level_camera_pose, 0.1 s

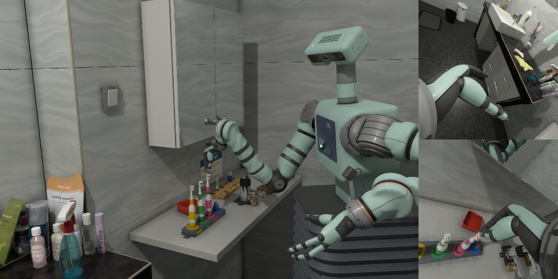R -18 419 1494, -15 99 -7, -44 0 90, 0, tips 13 34 104, 14 42 105, 5 37 59. L 190 367 774, -66 37 66, 49 -45 74, 81, tips 13 10 103, 18 -89 104, 3 -89 105. Base. Camera 1401, 0 19 98, 100 3 0
R495605623485599493456500590000t500500500i500500500m500500500 L548592443434537566549455574081t500500500i500500500m500500500 B500500500

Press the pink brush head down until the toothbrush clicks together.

R496606624484598492455500589000t501504499i500497499m500500499
